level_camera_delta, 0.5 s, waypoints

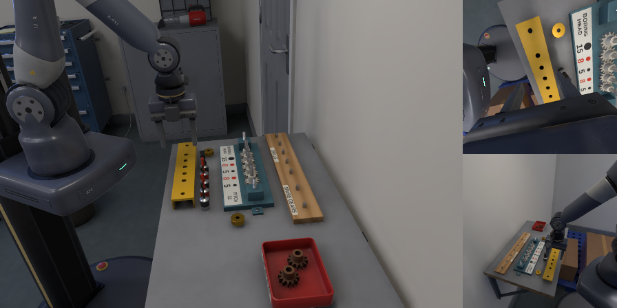R -162 407 783, 0 100 0, 100 0 7, 68. Base. Camera 502, -3 50 87, 100 7 0

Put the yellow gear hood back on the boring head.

R510509479500500500500 B500500500
